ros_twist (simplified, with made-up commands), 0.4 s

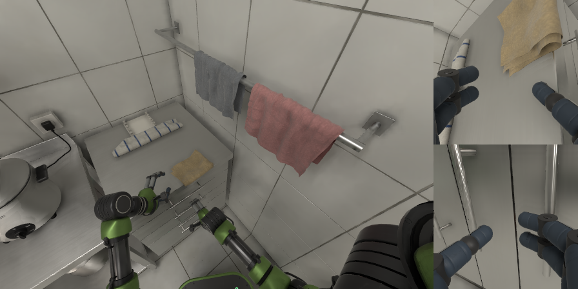R 477 45 136, 75 43 -50, 44 25 86, 26, tips 0 -22 145, 12 21 146, -12 21 147. L 503 153 349, 83 -34 -43, -53 -30 -79, 54, tips 0 36 145, 12 -35 147, -12 -35 147. Base. Head -8 48. Camera 110 -10 996, 66 -9 -74, -14 -99 0

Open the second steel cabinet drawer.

right_twist: {linear: {x: 0.001, y: 0.001, z: -0.035}, angular: {x: 0.00, y: 0.00, z: 0.00}}
right_gripper: {position: 0.026}
right_thumb: {thumb_x: 0.000, thumb_y: 0.000, thumb_z: 0.000}
right_index: {index_x: 0.000, index_y: 0.000, index_z: 0.000}
right_middle: {middle_x: 0.000, middle_y: 0.000, middle_z: 0.000}
left_twist: {linear: {x: -0.001, y: 0.001, z: -0.002}, angular: {x: 0.00, y: 0.00, z: 0.00}}
left_gripper: {position: 0.054}
left_thumb: {thumb_x: 0.000, thumb_y: 0.000, thumb_z: 0.000}
left_index: {index_x: 0.000, index_y: 0.000, index_z: 0.000}
left_middle: {middle_x: 0.000, middle_y: 0.000, middle_z: 0.000}
cmd_vel: {linear: {x: 0.000, y: 0.000}, angular: {z: 0.000}}
head: {pan: 0.00, tilt: 0.00}
